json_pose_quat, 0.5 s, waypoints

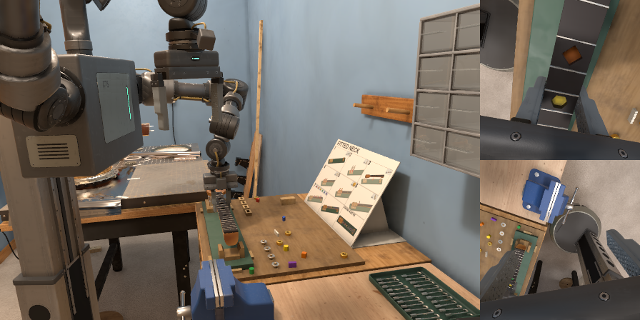R 381 -280 1342, 0 0 -100, -70 -72 0, 110. L 371 197 983, 0 0 -100, 98 21 0, 35. Base. Camera 502 -921 1417, -5 97 -23, 100 4 -4
{"right": {"position": [0.381, -0.280, 1.342], "rotation": [0.000, 0.926, -0.377, -0.001], "gripper": 0.110}, "left": {"position": [0.371, 0.197, 0.983], "rotation": [0.001, -0.627, -0.779, 0.001], "gripper": 0.035}, "base": [0.000, 0.000, 0.000]}

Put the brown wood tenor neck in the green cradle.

{"left": {"position": [0.371, 0.196, 0.971], "rotation": [0.000, -0.627, -0.779, 0.001], "gripper": 0.000}}
